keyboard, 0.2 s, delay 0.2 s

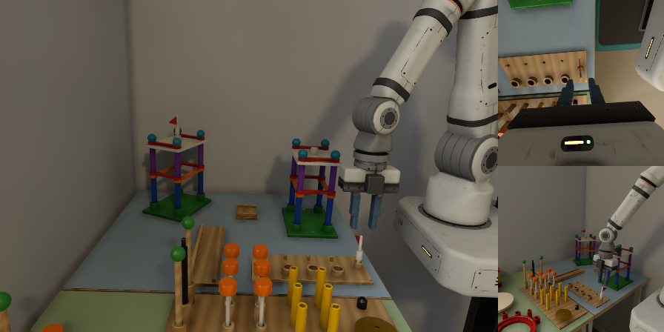R 254 328 698, 0 100 -6, 100 0 2, 28. Camera 433, 1 29 96, 100 -4 0

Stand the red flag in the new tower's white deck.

> a1 f19 s1 k1
